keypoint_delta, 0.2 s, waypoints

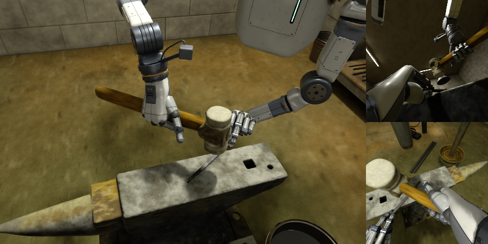R 26 473 454, 58 80 17, -37 44 -82, 0, tips 65 96 78, 21 32 75, 5 30 62, -11 29 57, -27 33 62. L 159 533 464, -32 0 -95, -3 100 1, 0, tips 15 -40 124, 24 -53 125, 6 -53 125, -10 -43 56, -22 -41 51. Camera 539, 4 71 70, 100 -6 0

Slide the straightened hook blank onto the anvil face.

R521577492461516525458517527t499500501i500498491m500504495r500503493l500501496 L499501500500504500500495499t503482493i498508496m500508496r500500500l500500500
